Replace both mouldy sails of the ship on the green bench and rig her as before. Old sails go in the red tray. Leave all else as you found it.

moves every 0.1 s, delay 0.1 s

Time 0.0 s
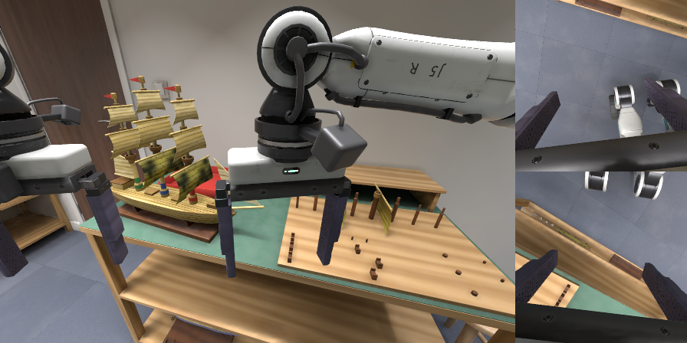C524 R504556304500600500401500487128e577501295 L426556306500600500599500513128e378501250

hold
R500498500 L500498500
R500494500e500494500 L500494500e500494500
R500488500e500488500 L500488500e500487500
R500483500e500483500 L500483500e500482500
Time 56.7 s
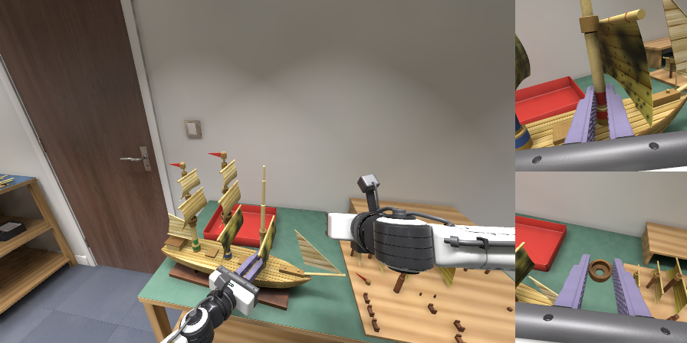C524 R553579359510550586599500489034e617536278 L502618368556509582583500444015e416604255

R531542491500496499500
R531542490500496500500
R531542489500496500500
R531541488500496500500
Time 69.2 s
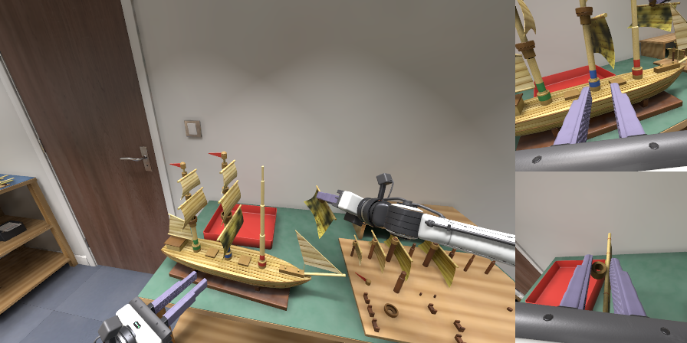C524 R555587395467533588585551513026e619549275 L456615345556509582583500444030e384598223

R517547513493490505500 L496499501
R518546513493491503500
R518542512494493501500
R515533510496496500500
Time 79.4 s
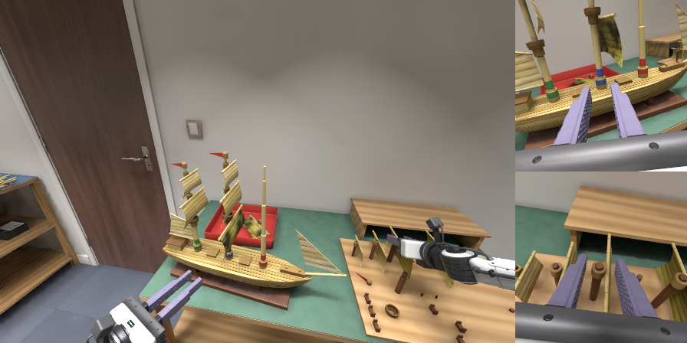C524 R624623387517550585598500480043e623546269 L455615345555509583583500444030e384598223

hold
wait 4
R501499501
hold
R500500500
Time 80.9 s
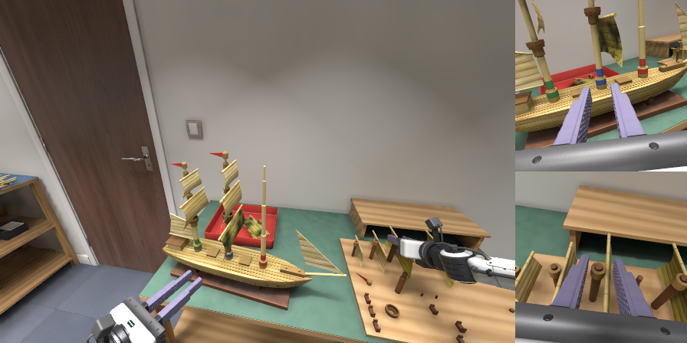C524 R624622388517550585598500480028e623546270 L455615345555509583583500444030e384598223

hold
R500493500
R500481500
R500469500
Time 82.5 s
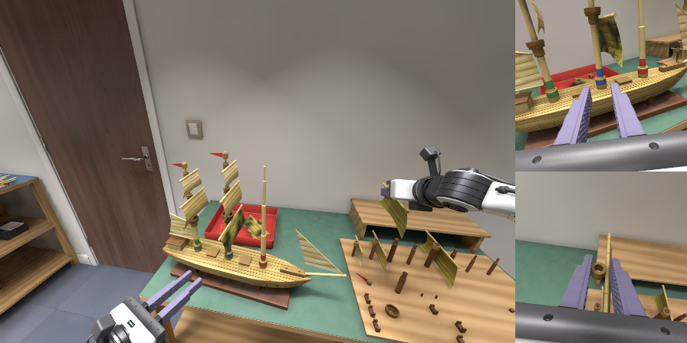C524 R599571383519550584598499478026e626534262 L455615345555509583583500444030e384598223

R456474493500501500500
R455475493500502500500
R455475493
R455476493500502499500
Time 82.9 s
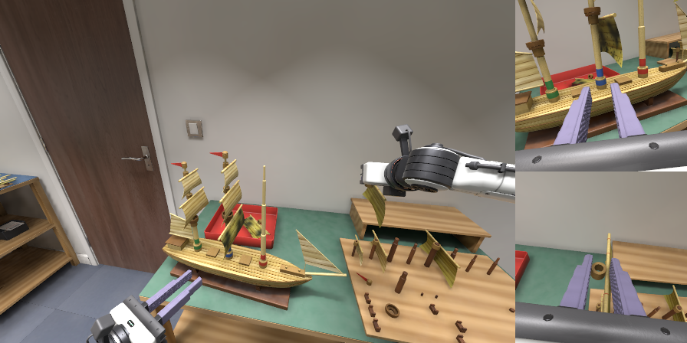C524 R576557380522550584597499475026e618524274 L455615345555509583583500444030e384597223

R455476493
R454477493500501500500e470475523
R454477492499502500500
R454477492
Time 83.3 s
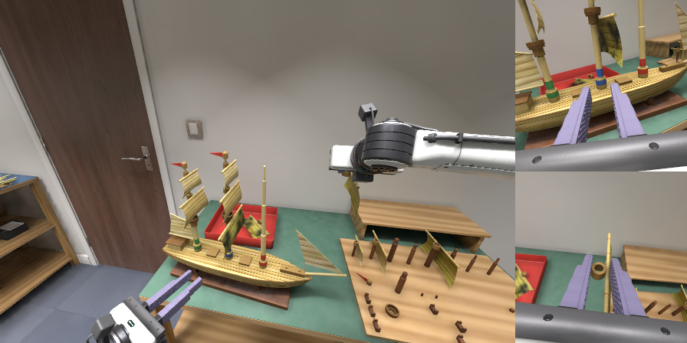C524 R556547377525550583596498473026e605514285 L455615345555509583583500444030e384598223

R454478493500501500500
R454478493
R453479492500501500500e458478513
R452481491e455476509
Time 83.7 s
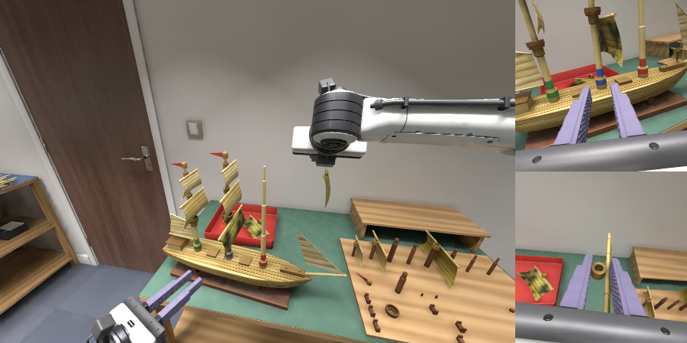C524 R535537374526550582596498471026e588505293 L455615345555509583583500444030e384598223

R451484491501501500500e454481507
R452489492e454488507
R452494492500500500500
R458499492
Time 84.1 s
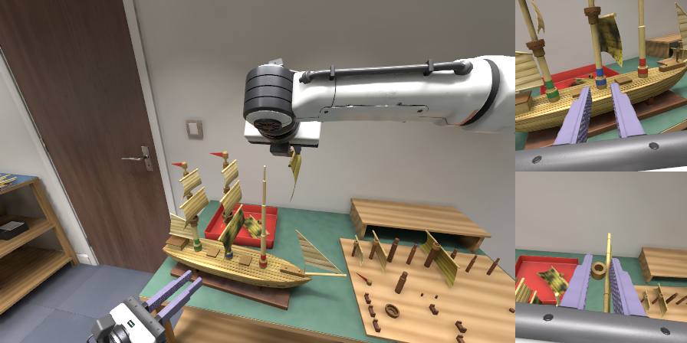C524 R516532371527550582595498470026e572499295 L455615345555509583583500444030e384598223

R468503494
R480503497
R492502499
hold
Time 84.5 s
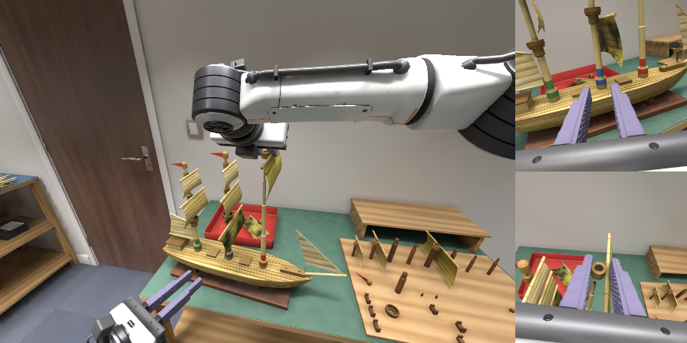C524 R503533369527550582595498470026e559499297 L455615345555509583583500444030e384598223

hold
hold
R500508499
R499516498
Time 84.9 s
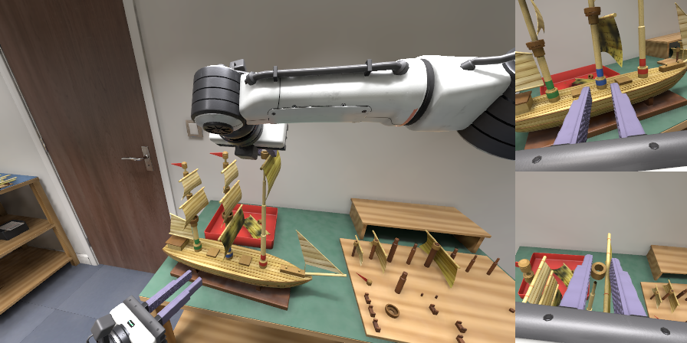C524 R503533369527550582595498470026e558499297 L455615345555509583583500444030e384598223

R499518499500501500500
R500517500
R500522500
R501529500e500509505
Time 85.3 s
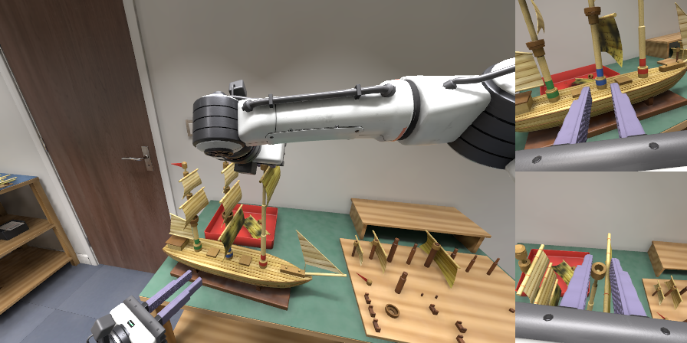C523 R503543368528550582595498469026e558503300 L455615345555509583583500444030e384598223

R501536500e499512506
R499540500e498516508
R499539500e497517508
R500534500e498515507
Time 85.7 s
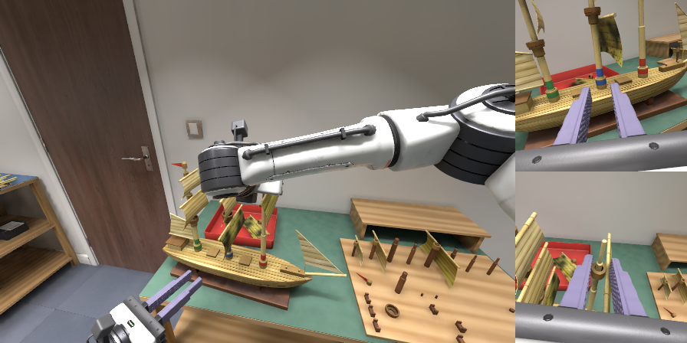C524 R503558368528550582595498469026e557507302 L455615345555509583583500444030e384598223

R501528500e498512505
R500524500
R500528499
R500535500
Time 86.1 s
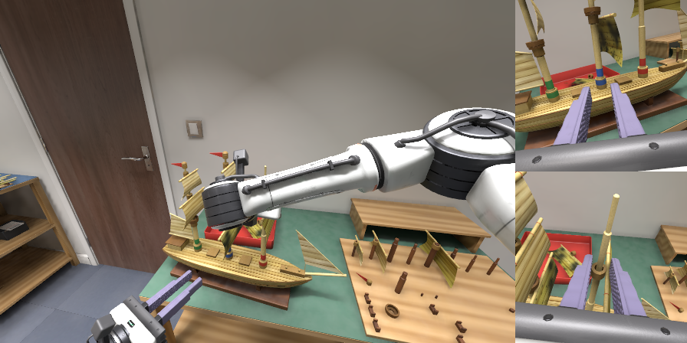C524 R503570368528550582595498469026e556513305 L455615345555509583583500444030e384598223

R500540500
R500540500
R501533500
R500524500
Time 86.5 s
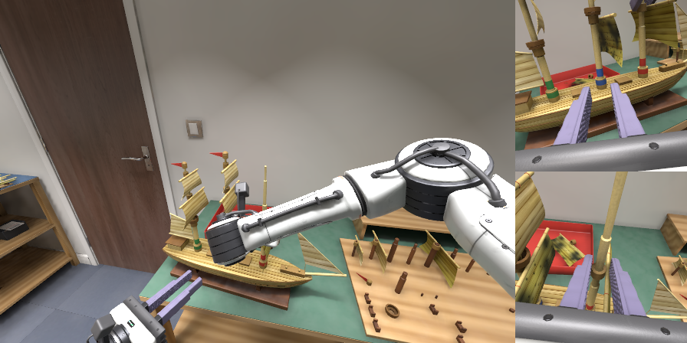C524 R503588368528550582595498469026e553523307 L455615345555509583583500444030e384598223

R500515500
R500508500
R500503500
hold
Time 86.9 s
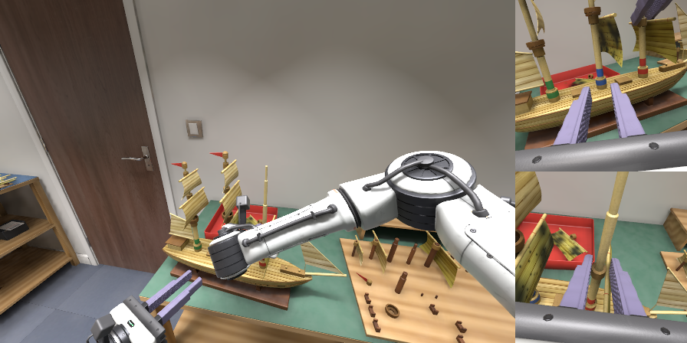C524 R503593368528550582595498469026e552527308 L455615345555509583583500444030e384598223

hold
R500501500500500500521
hold
hold
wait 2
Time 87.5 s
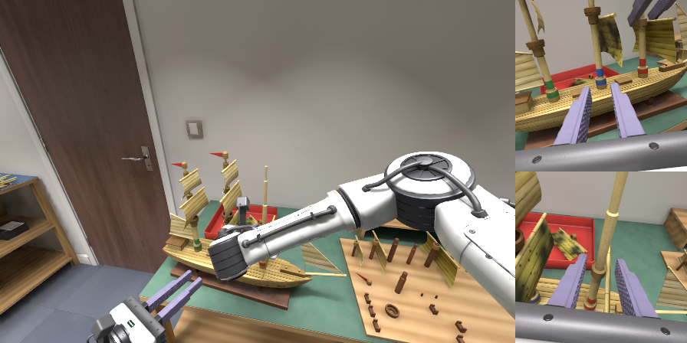C524 R503594368528550582595498469047e552527308 L455615345555509583583500444030e384598223

hold
R499494495
R496485486
R495480479497500501500
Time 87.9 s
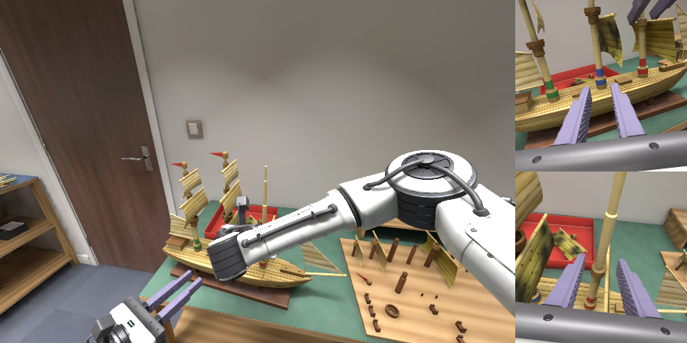C524 R503592367528550582595498469047e552527308 L455615345555509583583500444030e384598223

R497480476492500502500e508481496
R503485476487500504500
R509491477484500505500
R516497478483499505500
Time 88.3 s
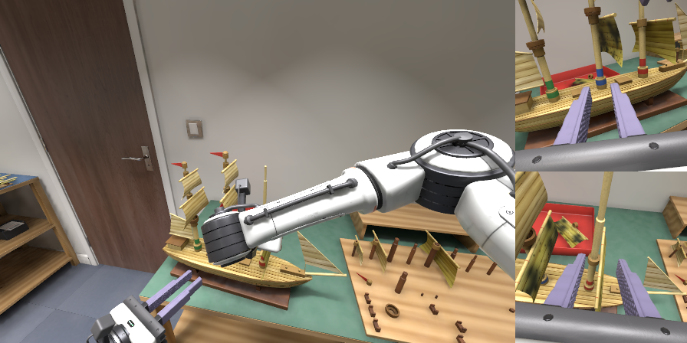C523 R503584356524562574595499470047e556520307 L455615345555509583583500444030e384598223

R521502478483498505500
R527510479483498504500
R533520481484498504500
R535528483487496503500
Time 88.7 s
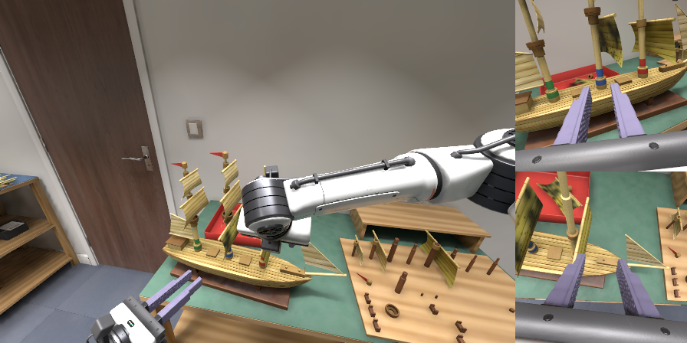C523 R515588345516582554596499474047e578520303 L455615345556509583583500444030e384597223

R536533486492496502500
R535536489497496501500
R533538491502495499500e534516486
R533537493506495499500
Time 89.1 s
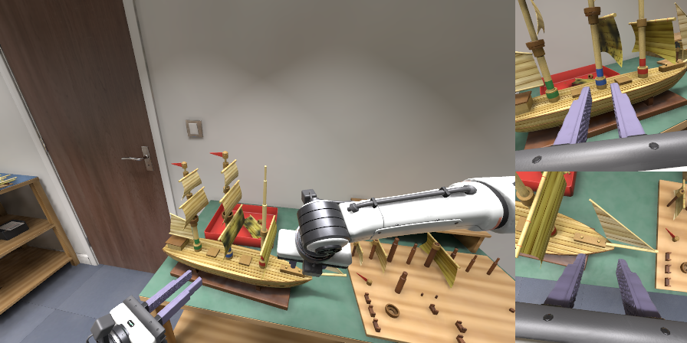C524 R529602340511586550598499480047e592527299 L455615345555509583583500444030e384597223

R534535493508495499500
R536533493510495499500
R539529494512495499500
R541524495513495499500
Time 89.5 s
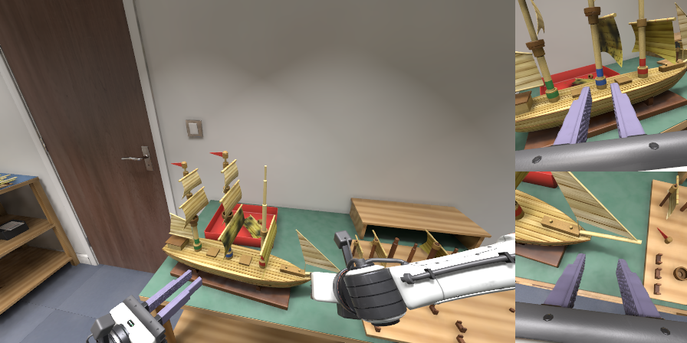C524 R544617337508578562599500488047e606536290 L455615345556509583583500444030e383597223

R544518497514495499500e539527450
R547513498514496499500e539524440
R549509500514496499500e533510439
R549508502513496499500e525500443
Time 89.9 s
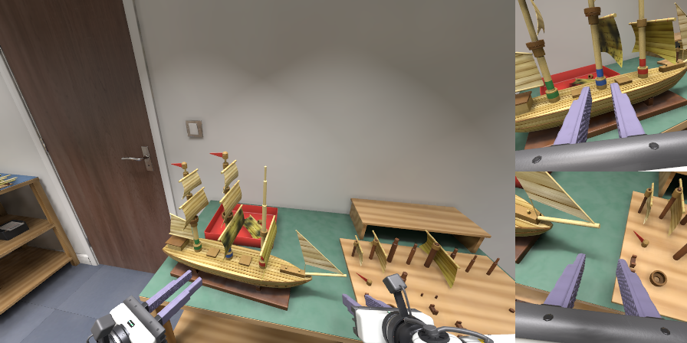C524 R564625335504564577600500494047e623547268 L455615345555509583583500444030e384598223

R549510502510496500500e516495453
R548514502508497500500
R544519502506498500500
R535521501503499500500
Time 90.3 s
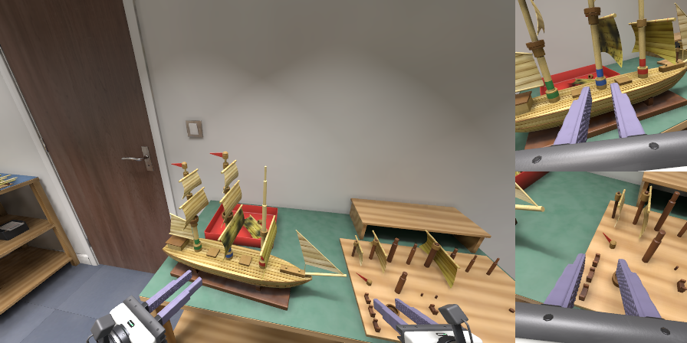C523 R586631335501552585600500500047e631545247 L455615345555509583583500444030e384598223

R525519500502499500500
R514513500
R505505500
hold
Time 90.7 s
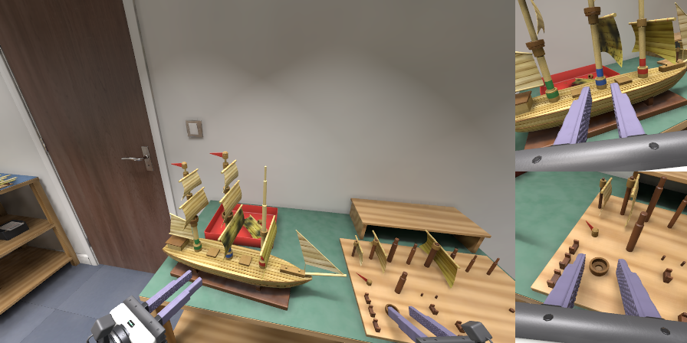C524 R595638335499550587600500501047e631545246 L455615345555509583583500444030e384598223

R500500501
R500500501
R500503504
R499509510
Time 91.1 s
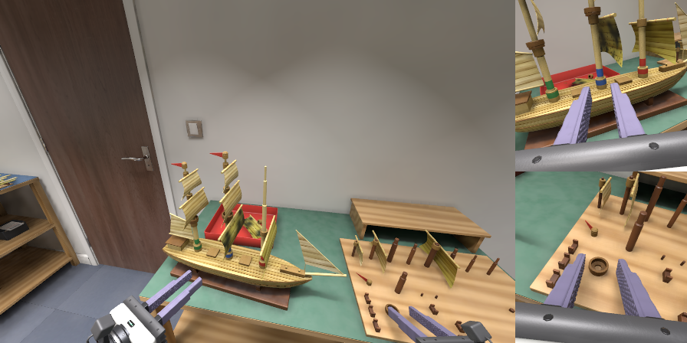C523 R596639336499550587600500501047e631546247 L455615345555509583583500444030e384598223

R498512513
R499510511
R500508508
R500507507
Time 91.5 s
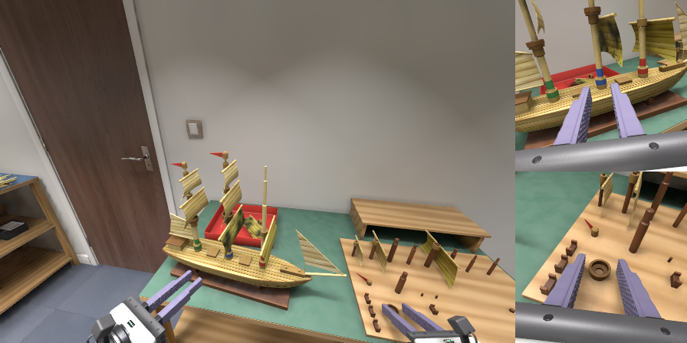C524 R595643341499550587600500501047e629549253 L455615345555509583583500444030e384598223

R500506505
R500503502
hold
hold
R500500500500500500460
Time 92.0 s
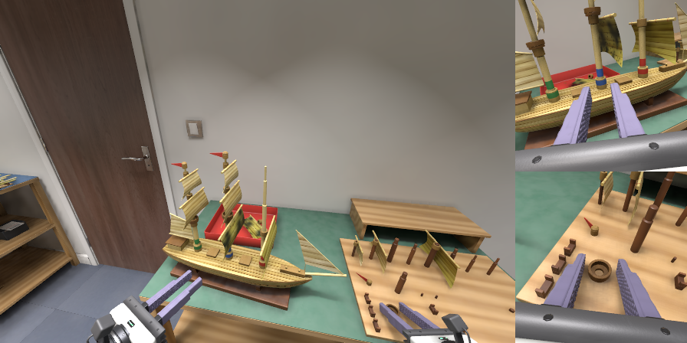C524 R595645342499550587600500501047e629550255 L455615345555509583583500444030e384598223

R500500500500500500460
R500500500500500500460
R500500500500500500460
R500500500500500500490
R500500500500500500490
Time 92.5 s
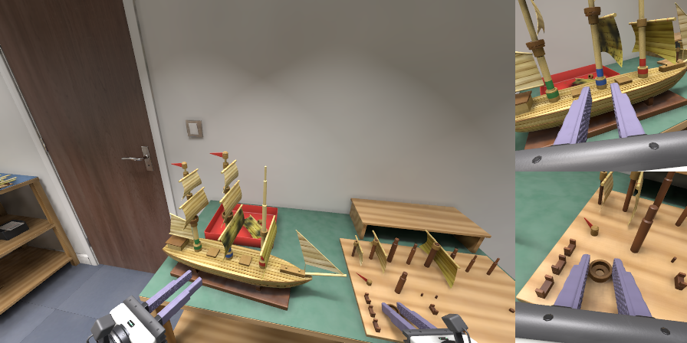C524 R595645342499550587600500501034e629550255 L455615345555509583583500444030e384598223

R500497500500500500490
R500491500
R498480501
R496468502
R490459505500501500500
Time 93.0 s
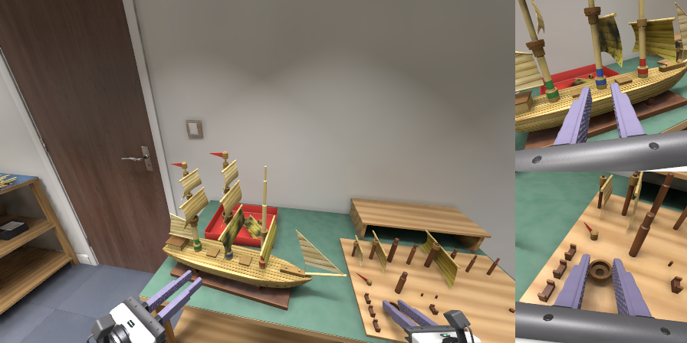C524 R595640342500550586600500501034e630548252 L455615345555509583583500444030e384598223

R483456509500502500500
R478456512500502500500
R475457514501502500500
R473458514501503500500
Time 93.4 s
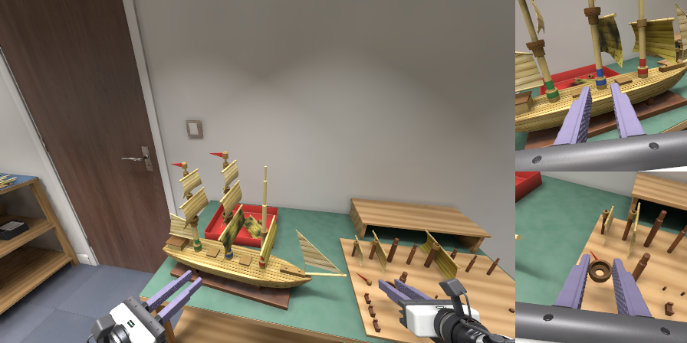C524 R588621346502550586600500498034e632544245 L455615345555509583583500444030e384598223

R472459514500503500500
R472460514500503501500
R472460513500504501500
R472459512500505500500
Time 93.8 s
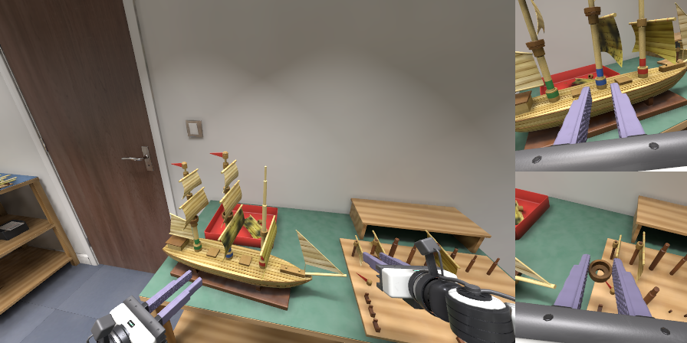C524 R574600353506550586600500493034e629544256 L455615345555509583583500444030e384598223

R471459511500505500500e485492538
R471459511500504500500e482488539
R471459510501504500500e478486538 Le500501500
R470460509501505501500
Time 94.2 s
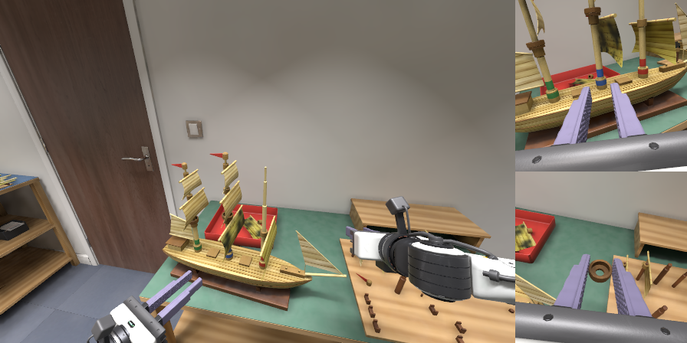C524 R563585357511550586599500487034e624541268 L455615345555509583583500444030e384598223

R470459508500505501500
R470459507500504500500
R470459506500504500500
R469459506501505501500
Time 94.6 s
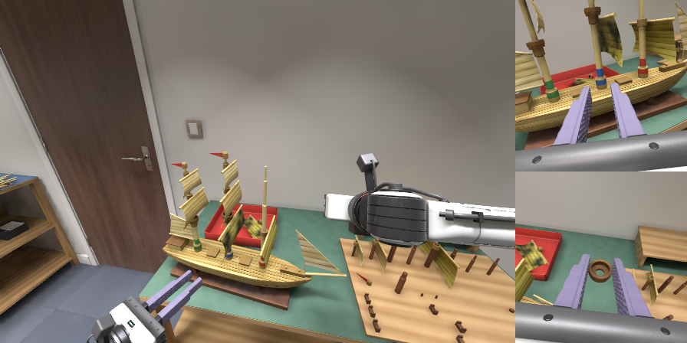C524 R550566361517550585598501480034e611533285 L455615345555509583583500444030e384598223

R469460507501504501500e462474523
R468461507500504500500e463473519
R467461506500503500500
R464463506501503500500
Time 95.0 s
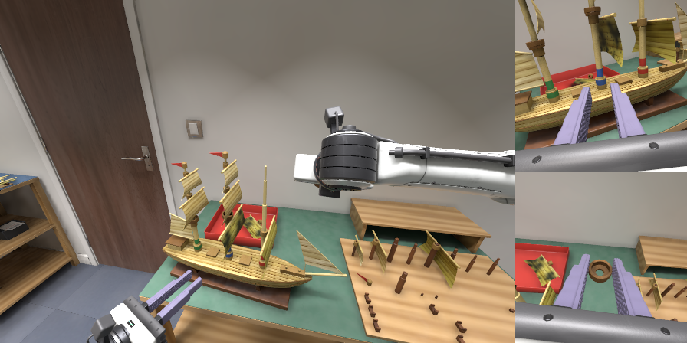C524 R536548364522550584596502473034e595522296 L455615345555509583583500444030e384598223

R462466506501503500500
R459472505501502500500e455471504
R457479505501501500500e455475501
R460488504501501501500e459487502
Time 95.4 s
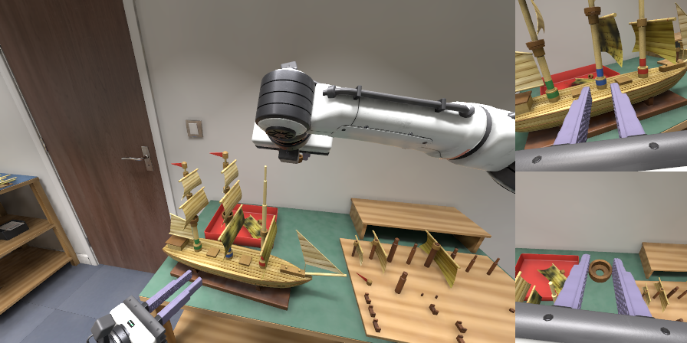C524 R519533367526550582595502469034e575511301 L455615345555509583583500444030e384598223

R468498503500500501500
R480502502
R492502501
hold
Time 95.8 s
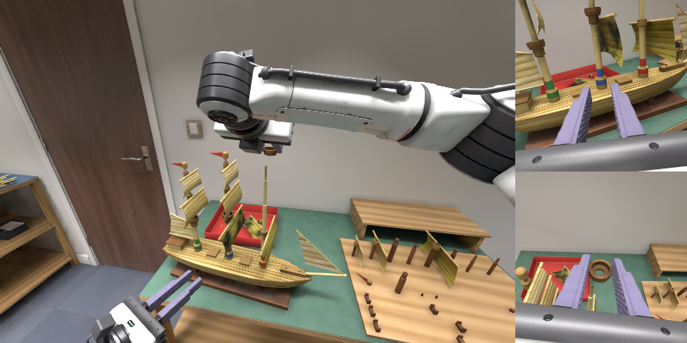C524 R505530368527550582595502468034e560507302 L455615345555509583583500444030e384598223

hold
hold
R498506500
R497512500499499499500
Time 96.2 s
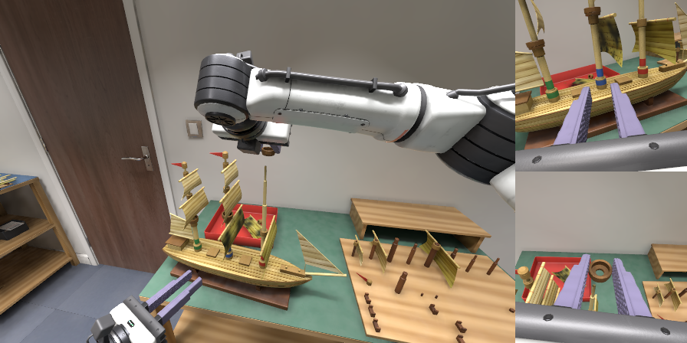C524 R504531369526550583595503468034e560508302 L455615345555509583583500444030e384598223

R496514499499499498500
R496513499499499499500
R498514500
R500515500
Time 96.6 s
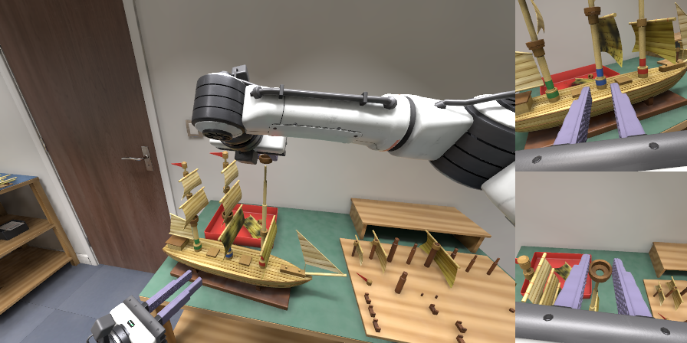C524 R503536368526551582595501470034e559510303 L455615345555509583583500444030e384598223

R501519500
R500525500
R500533500
R500539500
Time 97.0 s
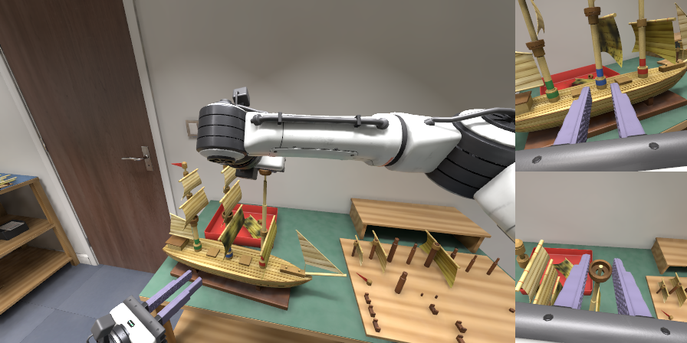C523 R503545368526551582595501470034e560514305 L455615345555509583583500444030e384598223

R500539500
R499536500
R499529500
R500524500
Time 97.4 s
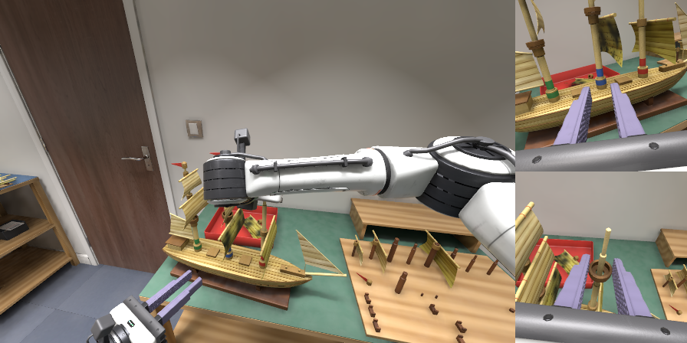C524 R503562368526551582595501469034e560522307 L455615345555509583583500444030e384598223

R500525500
R500529500
R499534499e496513502
R500537500
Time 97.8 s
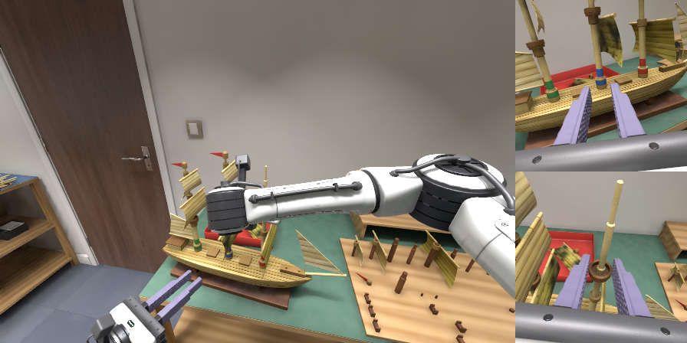C524 R503576368526551582595501470034e559530309 L455615345555509583583500444030e384598223

R500532500
R500524500
R500514500
R500508500
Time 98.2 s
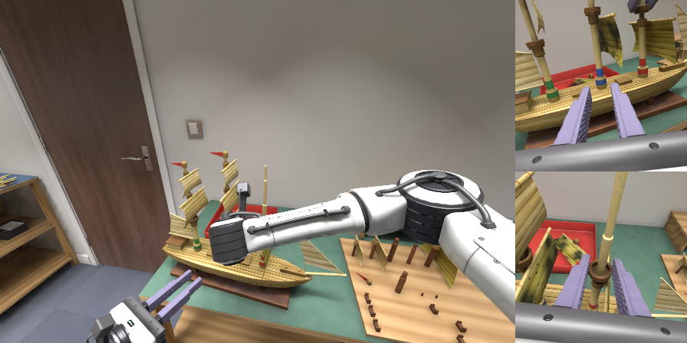C524 R503588368526551582595501469034e558535309 L455615345555509583583500444030e384597223

R500503500
hold
hold
hold
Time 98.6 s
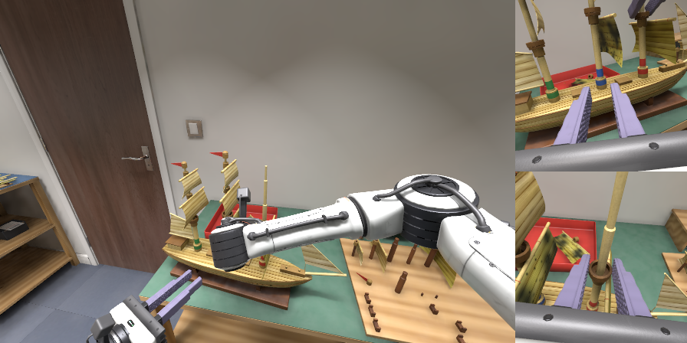C523 R503589368526551582595501470034e558536309 L455615345555509583583500444030e384597223

R500500500499500500513
hold
hold
hold
hold
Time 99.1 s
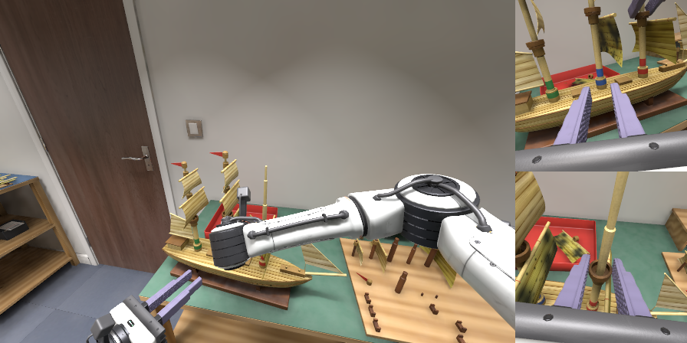C524 R503589368526551582595500470040e558536309 L455615345555509583583500444030e384597223

R500500500
R499495495
R496486486
R496478478
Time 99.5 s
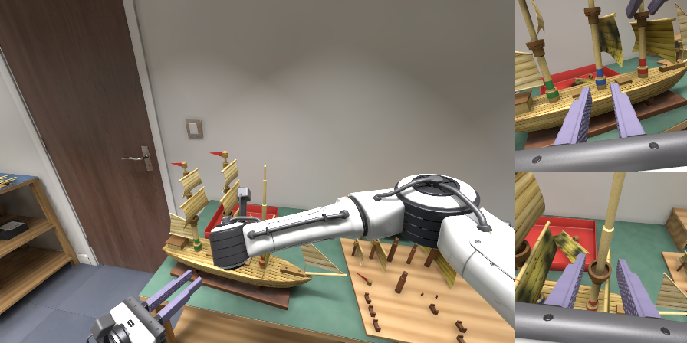C524 R502588367526551582595500470047e558535309 L455615345555509583583500444030e384597223

R500475473
R512478472e507472496
R528485473500500499500e518460492
R542494478500499499500e532463489
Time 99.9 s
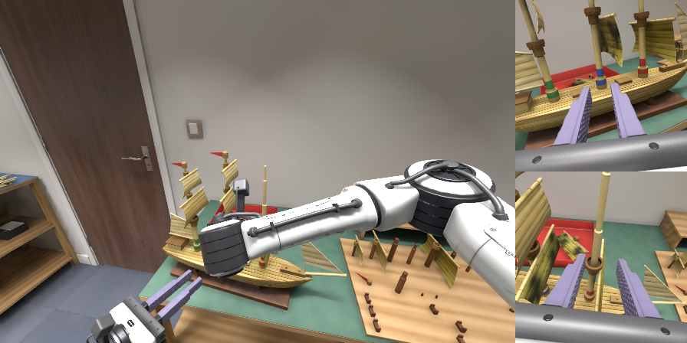C524 R503579356525551582595501470047e559528308 L455615345555509583583500444030e384598223

R551501486e544478488
R554505494500500500500e552493487
R554509500500499500500e556501483
R553512506e556508480
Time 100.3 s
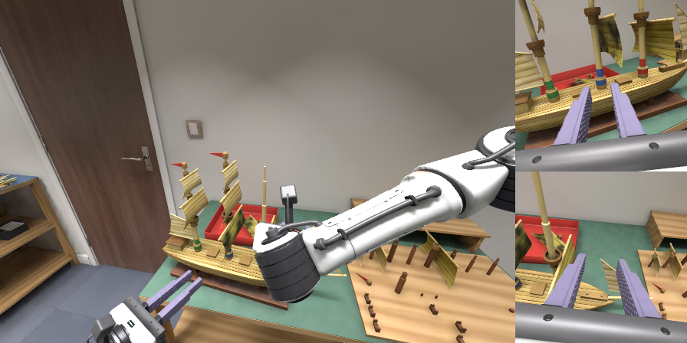C523 R524578349524550583596501472047e577518303 L455615345555509583583500444030e384598223

R550515511499499499500e556515477
R548519515499498499500
R546521517500498500500
R544522519
